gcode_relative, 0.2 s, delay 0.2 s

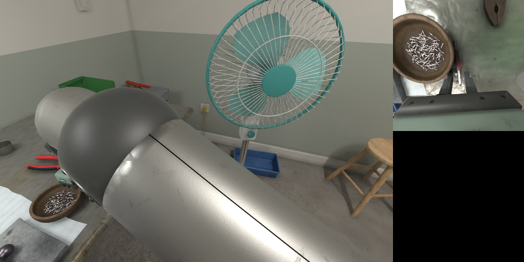R 701 -209 13, 0 0 -100, 7 -100 0, 26. Base. Camera 294 7 473, 27 -77 -58, -94 -33 0

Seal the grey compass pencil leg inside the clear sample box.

G91 G1 X0.4 Y-0.2 Z-0.2 A0.0 B0.0 C0.0 S5.5
